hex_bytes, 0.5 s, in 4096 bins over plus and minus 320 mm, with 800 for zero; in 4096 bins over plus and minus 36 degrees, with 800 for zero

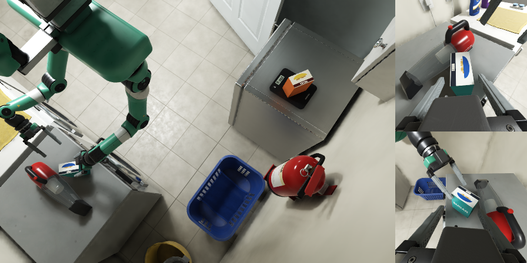R -781 1176 245, 51 67 -55, -73 0 -68, 80. L -684 1245 167, -73 67 -13, -17 0 99, 80. Base. Camera 1377, -6 96 26, 100 6 0

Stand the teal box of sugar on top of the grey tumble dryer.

8008008008008008000008287FC740800800800000800800800
